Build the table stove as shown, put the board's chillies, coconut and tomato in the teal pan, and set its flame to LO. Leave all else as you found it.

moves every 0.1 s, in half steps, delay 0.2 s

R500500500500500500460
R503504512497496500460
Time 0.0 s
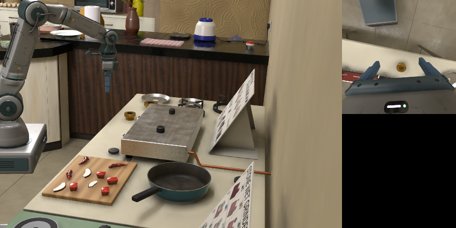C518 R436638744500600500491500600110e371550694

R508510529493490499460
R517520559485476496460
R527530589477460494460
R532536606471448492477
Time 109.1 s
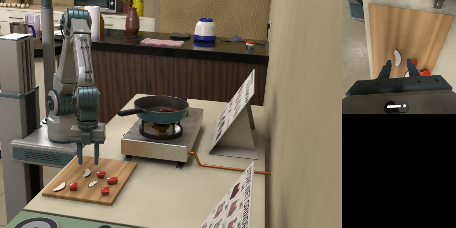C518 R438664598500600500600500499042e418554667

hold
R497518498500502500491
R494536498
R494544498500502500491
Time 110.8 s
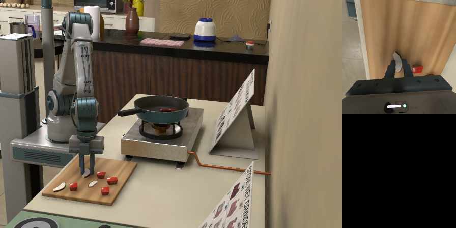C518 R437672597500600500600500498020e420557662

R503396528500482500500
R507386549500476500500
R514390569502472501500
R522400586502468501500
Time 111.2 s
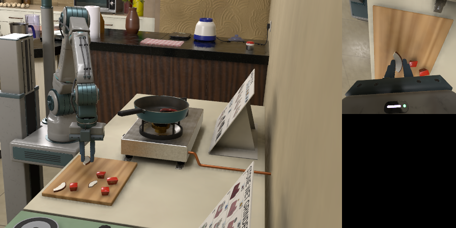C518 R437658600501600500600500504020e415552671

R530408595502466501500
R538418601502464501500
R547424603502464501500
R557432603502462501500
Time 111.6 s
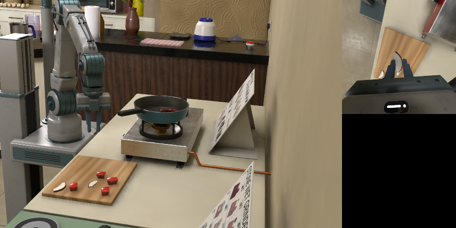C518 R442635618500600499596500529020e401546693

R566438605502462501500
R575448602500462500500
R583454598501462498500
R591466594503462500500
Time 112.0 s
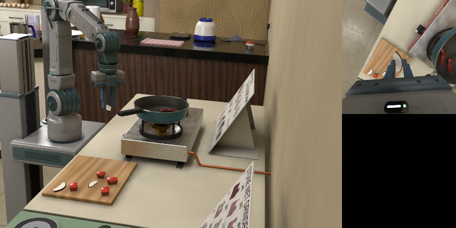C518 R454621639499600499585501552020e393546702

R601476589503464500500
R607496581500466500500
R607518571501468498500
R594548555501472498500
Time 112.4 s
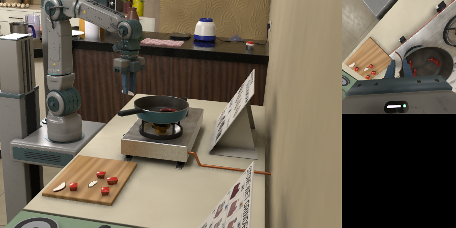C518 R469615655500600500571500570020e395546701

R574572538501478498500
R544580519501484498500
R521576506501488498500
R504560501
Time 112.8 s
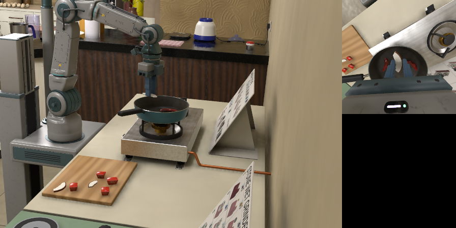C518 R488623667499600500556500583020e407546696

R500542500
R500522500
hold
hold
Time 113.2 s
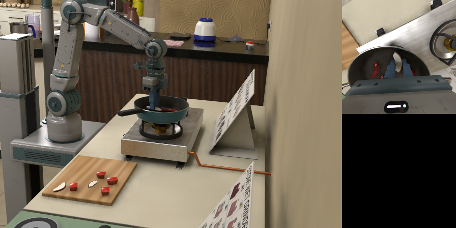C518 R491636668500600500551500586020e412547694

hold
R500500497500500500510
R500500497500500500509
hold
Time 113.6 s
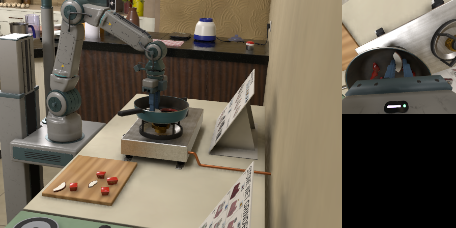C518 R491637668500600500551500586024e413547694

R500500500
R500490500
R500474500
R502462494500502500500
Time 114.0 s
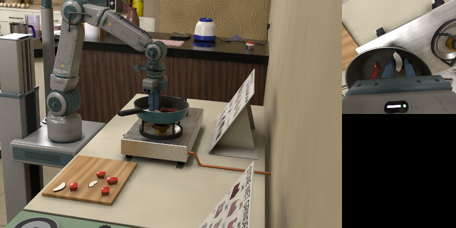C518 R491636668500600500551500586029e413547694

R508460483499504502500
R517464455499510502500
R529464421500518500500
R532466391500528500500
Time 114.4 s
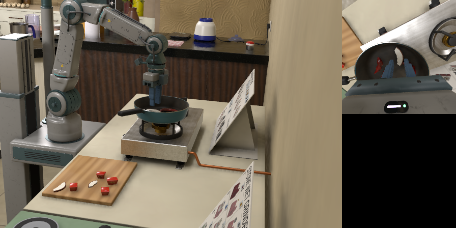C518 R493628664500600500554500584029e413547693

R528470377500532500500
R517478371500536500500
R505482367500538500500
R491490366500542500500
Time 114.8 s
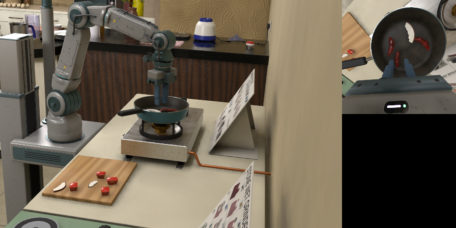C518 R498623644500600500568500573029e421550687

R475498369498542499500e523524442
R459508374498544499513
R444516380498544499500
R433528391500546500500
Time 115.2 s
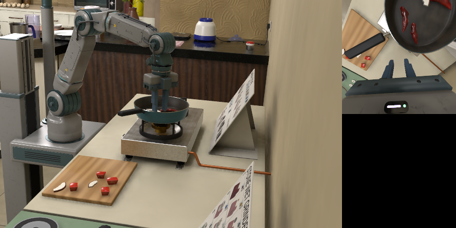C518 R495621617500600500586500551029e429555676

R420536402500546500500
R411546413500544500500
R404554422497542500500
R401560435497542500500
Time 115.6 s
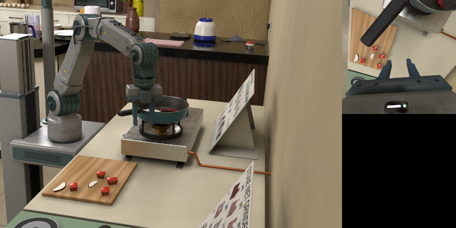C518 R478628593500600501599500517042e428559664

R399566447500542500500
R401576458500538500500
R405586466500536500500
R417590476500532500500
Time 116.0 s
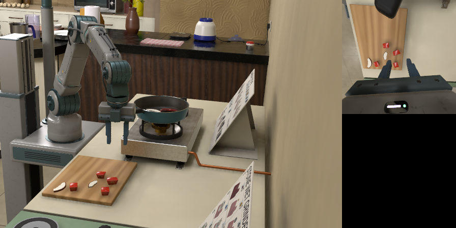C518 R458642582500600500599500488042e425560660

R437590484500526500500
R461576492499518502500
R480556497499512502500
R493530499
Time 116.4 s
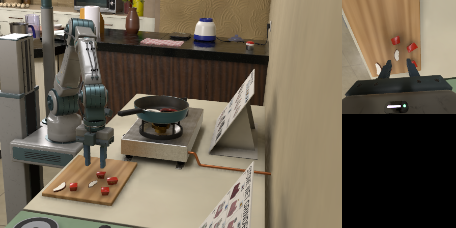C518 R446658578500600501596500471042e423562655

R497514500
hold
R502500501
hold
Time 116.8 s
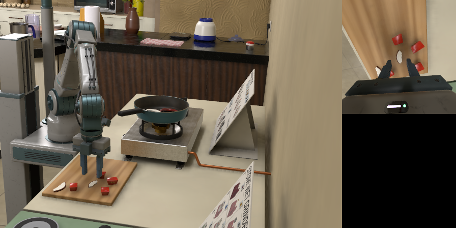C518 R444664578500600500594500467042e424563653

hold
hold
R502518501500504500491
R503536502500506500500
R503544502500508500500
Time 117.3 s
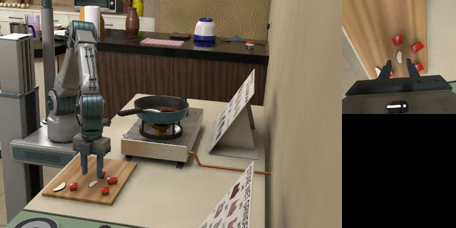C518 R444664578500600500594500467042e425563653

R500536500500506500495
R500522500
hold
hold
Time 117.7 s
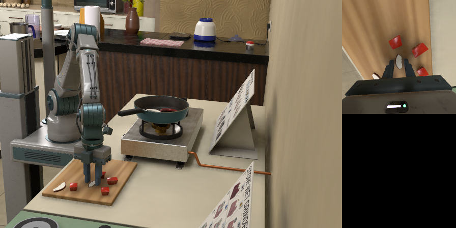C518 R444672578499600500593501463028e427566651

R500498500498500499491
hold
R500500500500500500491
R500500500
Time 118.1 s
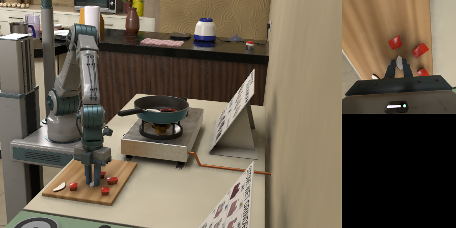C518 R444672578500600500593500463019e427566650

hold
hold
R500480500
R502454501500498500500
R511416506500490500500
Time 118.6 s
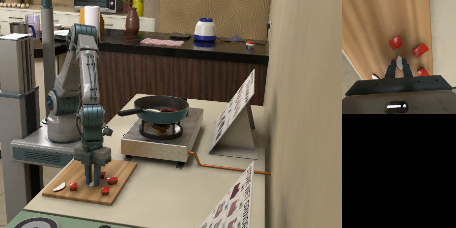C518 R444672578500600500593500463018e427566650

R521390512500482500500
R540378521500476500500
R554380532500472500500
R565388543502468501500
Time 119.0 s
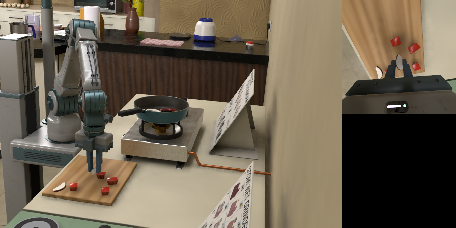C518 R447657579500600500595500469018e424561656

R573394552502466501500
R578406563500464500500
R582416574500462500500
R582428584500462500500
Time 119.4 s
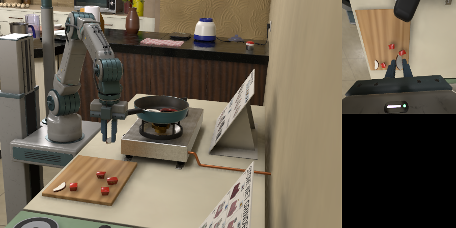C518 R459634587500600500599500489018e422556665

R581442594503462500500
R578458604503462500500
R575472612500462500500
R569492620500464500500
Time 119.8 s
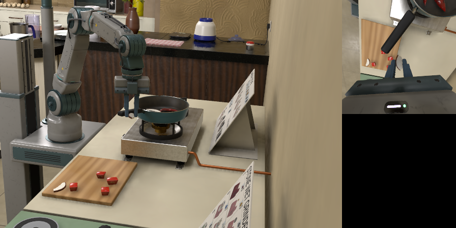C518 R475619604500600500599500516018e422553674

R561508624500464500500
R550526625500466500500
R540540625501468498500
R529552616503474500500
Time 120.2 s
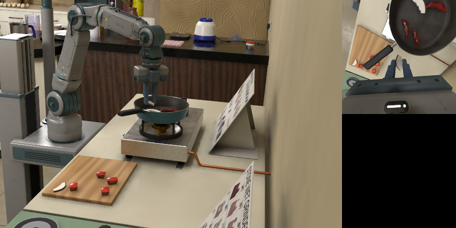C518 R489616628500600499591500541018e421551683

R518558600503478500500
R510558571500484500500
R504552544500490500500
R501544518
